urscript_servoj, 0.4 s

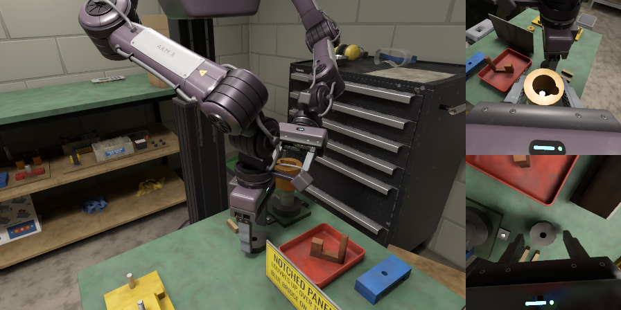R joints 46 27 -62 54 -68 -33 -110, 521 -222 813, -1 0 -100, 50 -87 0, 70. L joints 26 20 -61 78 -24 -10 -152, 490 -111 886, 34 -75 -56, -91 -41 0, 57. Torso joints 874. Base. Camera 860 -488 1197, -75 49 -44, 57 82 -4
servoj([0.7974, 0.4748, -1.0751, 0.9383, -1.1903, -0.5686, -1.9143]) # right
rq_move(94) # right
servoj([0.4554, 0.3464, -1.0673, 1.3590, -0.4174, -0.1734, -2.6513]) # left
rq_move(122) # left
set_torso([0.874])
set_base([0.000, 0.000, 0.0000])

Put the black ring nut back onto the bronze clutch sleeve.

servoj([0.7893, 0.4497, -1.0966, 0.8767, -1.1344, -0.5528, -1.9606]) # right
rq_move(186) # right
servoj([0.4528, 0.3406, -1.0733, 1.3478, -0.4077, -0.1669, -2.6583]) # left
rq_move(146) # left
set_base([0.000, 0.000, 0.0002])
